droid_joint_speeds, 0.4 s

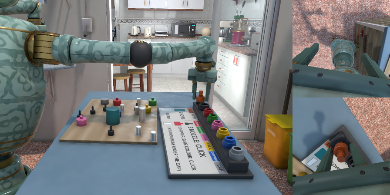R joints 87 78 -68 41 -135 113 -69, 389 -740 74, 1 0 -100, -11 -99 0, 43. L joints 128 35 -95 108 153 -115 111, 440 130 231, 0 0 -100, 0 -100 0, 110. Torso joints 265. Base. Camera -651 -842 384, 91 30 -30, 32 -95 1

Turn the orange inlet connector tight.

[0.07, 0.03, -0.14, 0.05, 0.09, -0.05, -1.98, 0.61, 0.00, 0.00, 0.00, 0.00, 0.00, 0.00, 0.00, 0.00, 0.000, 0.000, 0.000, 0.000]
